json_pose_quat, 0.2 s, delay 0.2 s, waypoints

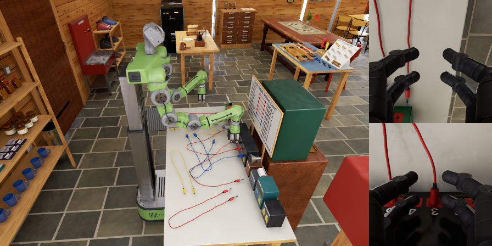R 569 -120 871, -3 0 -100, -5 100 0, 30, tips 19 -23 146, 18 23 147, -18 24 146, -18 -24 147. L 399 413 902, 0 0 -100, 0 100 0, 30, tips 18 23 147, 18 -23 147, -18 -23 147, -18 23 147. Base. Camera 186 -1363 1918, 2 82 -57, 100 -5 -3
{"right": {"position": [0.569, -0.120, 0.871], "rotation": [0.014, 0.023, -1.000, -0.001], "gripper": 0.030, "thumb": [0.019, -0.023, 0.146], "index": [0.018, 0.023, 0.147], "middle": [-0.018, 0.024, 0.146], "ring": [-0.018, -0.024, 0.147]}, "left": {"position": [0.399, 0.413, 0.902], "rotation": [0.002, 0.001, -1.000, 0.000], "gripper": 0.030, "thumb": [0.018, 0.023, 0.147], "index": [0.018, -0.023, 0.147], "middle": [-0.018, -0.023, 0.147], "ring": [-0.018, 0.023, 0.147]}, "base": [0.000, 0.000, 0.000]}

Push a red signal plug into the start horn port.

{"right": {"position": [0.547, -0.224, 0.885], "rotation": [0.014, 0.023, -1.000, -0.002], "gripper": 0.032, "thumb": [0.019, -0.025, 0.147], "index": [0.018, 0.023, 0.146], "middle": [-0.018, 0.023, 0.146], "ring": [-0.018, -0.023, 0.147]}, "left": {"position": [0.399, 0.412, 0.902], "gripper": 0.029}}
